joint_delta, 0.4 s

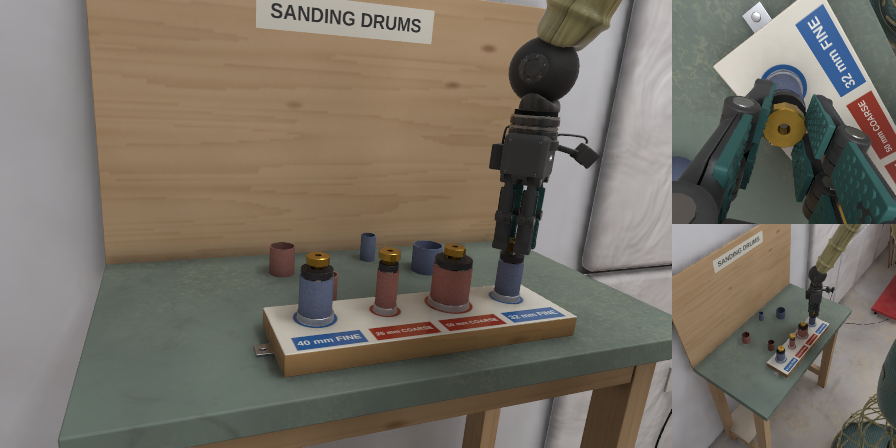R joints 157 23 -16 131 -34 -24 173, 510 -420 986, 0 1 -100, -25 97 1, 25. Torso joints 672. Camera 198 245 1180, 69 -67 -27, -68 -73 5

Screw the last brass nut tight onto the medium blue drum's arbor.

R483452482500614525505491
